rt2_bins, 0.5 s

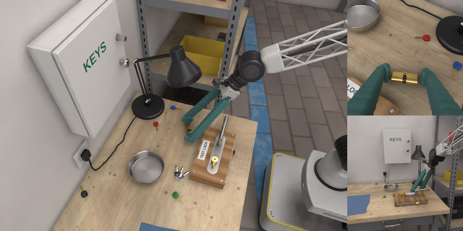R 853 220 32, 48 22 -85, 42 -91 0, 84. Camera 682 908 979, 21 -60 -77, -94 -33 -1

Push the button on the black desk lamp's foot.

0 121 125 152 128 128 128 142
